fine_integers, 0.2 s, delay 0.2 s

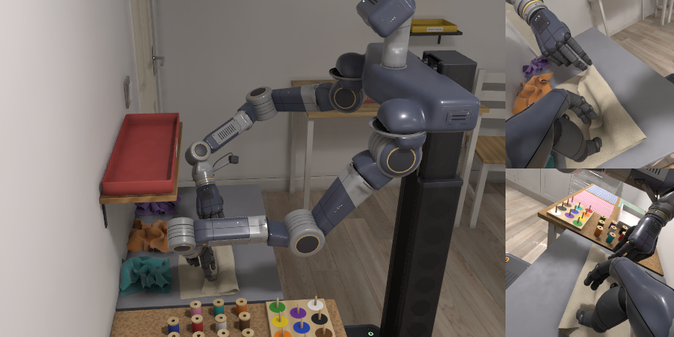R 477 -56 78, -26 0 -97, 0 100 0, 40, tips 15 20 124, 24 74 125, 6 75 125, -10 40 66, -21 39 60. L 520 118 50, -23 0 -97, -1 100 0, 30, tips 15 -25 124, 24 -69 126, 6 -69 125, -10 -40 66, -21 -39 60. Base. Camera 508 1289 942, -8 -89 -44, -100 9 0
47651,-5577,7757,28,-28770,47,3960,1460,1978,12449,2351,7418,12539,614,7459,12530,-974,3986,6597,-2104,3886,5969,52038,11814,5038,102,-29061,-13,2968,1457,-2464,12441,2400,-6929,12553,601,-6934,12545,-1015,-4046,6598,-2147,-3865,5982,0,0,0

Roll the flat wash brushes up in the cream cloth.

47677,-5580,7737,27,-28771,48,3935,1478,2017,12452,2348,7426,12536,610,7466,12526,-980,3982,6583,-2081,3878,5976,52136,12173,7043,109,-30551,47,4048,1455,-1889,12439,2402,-7468,12555,603,-7467,12548,-1019,-4057,6579,-2118,-3867,5983,0,-2,2
